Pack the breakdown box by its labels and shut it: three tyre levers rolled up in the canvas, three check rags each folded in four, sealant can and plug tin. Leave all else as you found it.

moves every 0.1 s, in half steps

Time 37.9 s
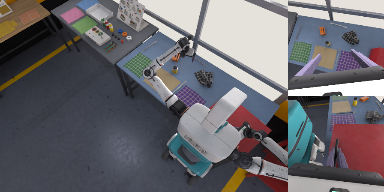C561 R633837354449573545579519559012e696767257 L564771477516593534590500457128e495749429

R512448510504500494500
R514442512506500494500
R516442513506500494500e494478488
R519442515506500494500e494476492
R521444515508500494500
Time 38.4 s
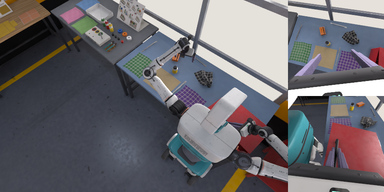C561 R637821357453574548580512559012e695761255 L564771477516593534590500457128e495749429

R521446517508498494500
R523446519508498494500
R525448521508498494500
R527450523508498494500
R529450525508498494500
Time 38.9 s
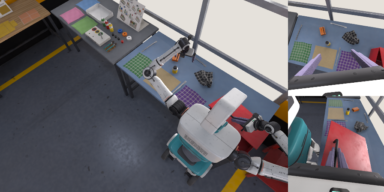C561 R642809361457575551580505560012e694757256 L564770477516593534590500457128e495749429

R531452525508498494500
R533454527508498494500
R535456529508498494500e498480512
R537458531508498494500
R539460533508498494500
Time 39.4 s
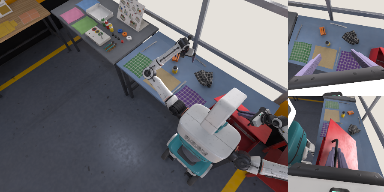C561 R652795368462575554580497559012e694752259 L564770476516593534590500457128e495749429

R539464533508498494500
R541466535508498494500
R541470535506498496500
R543472537
R543476537
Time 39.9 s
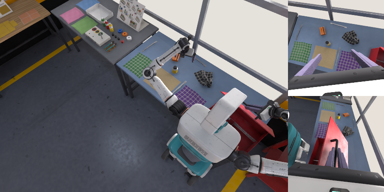C561 R662785376465575556580493559012e695749265 L564770476516593534590500457128e495749429

R545478537
R545482539e503488530
R545484539
R545488539
R547490538
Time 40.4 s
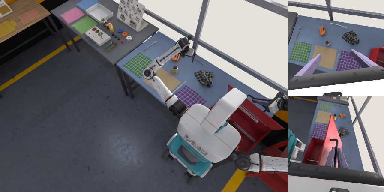C561 R673779384465575557580493559012e696746274 L564770476516593534590500457128e495749429

R547492540
R547496540
R545498539
R545500539
R547504540
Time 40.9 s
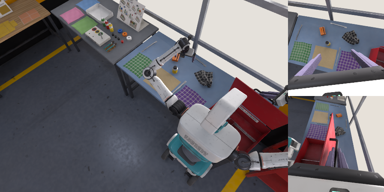C561 R686776394465575557580493559012e696745285 L564770476516593534590500457128e495749429

R547506540e500502546
R545508539500498502500e498502550
R543510537498498504500e496506558
R539512535498498504500
R535514531498498504500
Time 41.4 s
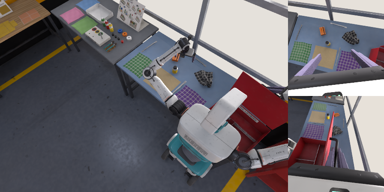C561 R698777403464575556581495559012e695746299 L564770476516593534590500457128e495749429

R527512525498498504500
R519510519
R510508512
hold
hold
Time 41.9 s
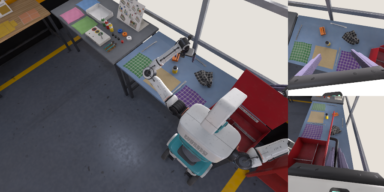C561 R704778407462575555581498559012e694748307 L564770476516593534590500457128e495749429

hold
R494504506500496502490
R490504508
R484504513500494500500
R478504515500492500500
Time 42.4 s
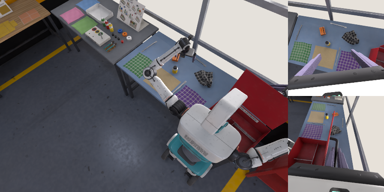C561 R704779407462575554581498559012e694748308 L564770476516593534590500457128e495749429

R475504519500490500500
R469504523500488500500
R465504527500486502500
R463504527500486502500
R463506525500486500500
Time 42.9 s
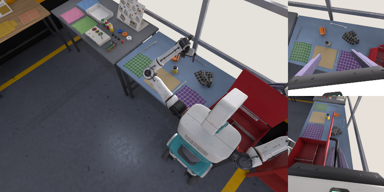C561 R702778410460575553578498562012e692748312 L564770476516593534590501457128e495749429

R463506523500488500500
R461506525500486502500
R463508525
R463510523500488502500
R463510523500488502500
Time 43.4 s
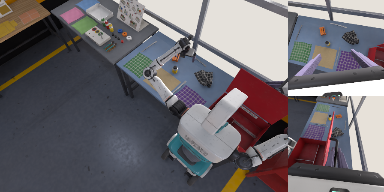C561 R699778413458574552576497565012e691748316 L564770476516593534590501457128e495749429

R465512523498488502500
R465512521
R467512519498490502500
R469514517
hold
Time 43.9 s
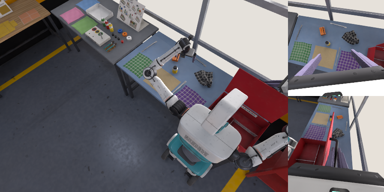C561 R697777414456574551574498567012e690748319 L564770476516593534590501457128e495749429

hold
hold
R475514517498492500504
R477514517
R482512515
R488512514500494500500
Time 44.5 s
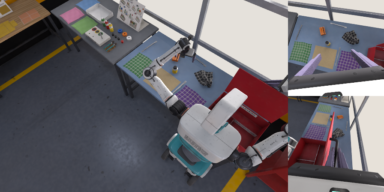C561 R697778415456575550573498568012e689748320 L564770476516593534590500457128e495749429

R494510512500496500500
R496508508500496500500
R500508504
R504506504502498500500
R506506502
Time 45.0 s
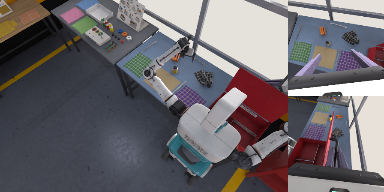C561 R698778416457575551574497567012e688748321 L563770477516593534590500457128e495749429

R506506500
R506504496 L502500500
hold
R504504496
hold
R506504496500498500510 L500500500
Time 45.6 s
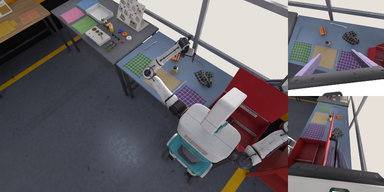C561 R698778416457574551574497567012e688749322 L564770477516593534590500457128e495749429

hold
hold
hold
hold
hold
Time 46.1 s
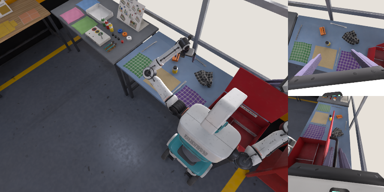C561 R699778416456574551574497568022e688749322 L564770477516593534590500457128e495749429

hold
hold
hold
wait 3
R496490502504500504500
R494478504508500508500
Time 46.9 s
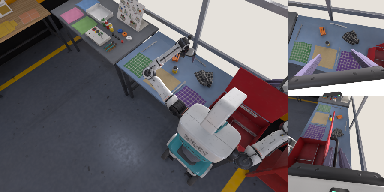C561 R699778416455573551573497568022e688749322 L564771477516593534590500457128e495749429

R494466506512500512500
R490458510515500516500
R490456512517500517500
R490456510517500517500
R490454510517500517500
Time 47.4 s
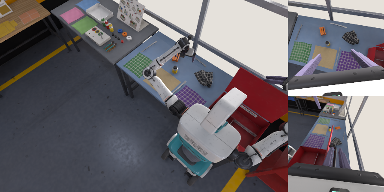C561 R696767419446559560574498568022e689750321 L564771477516593534590500457128e495749429

R490454510517500517500
R490454510517500517500
R492456508517500517500
R494464506512500514500
R496476504508500510500
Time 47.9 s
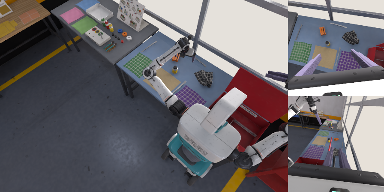C561 R694755421438541568574500567022e690752321 L564770477516593534590500457128e495749429

R496488504
R498498502502500502500
R500500500
hold
R498500498500500498540
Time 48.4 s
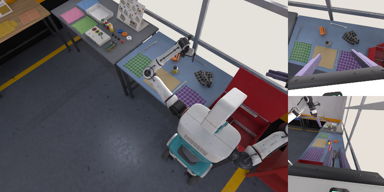C561 R694753421437538568574500567022e690752321 L564770477516593534590500457128e495749429

R488500488500498492540
R477498475501496484540e520484441
R465498459503496476540e527478417
R454498449503496468540
R450500446503494466540
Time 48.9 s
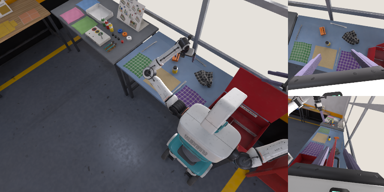C561 R686753413444547568571486569063e695748304 L564770477516593534590500457128e495749429

R450500446503494466500
R452500448503494466500
R452500448503492466500
R460504447499488468500
R472512449497486468500
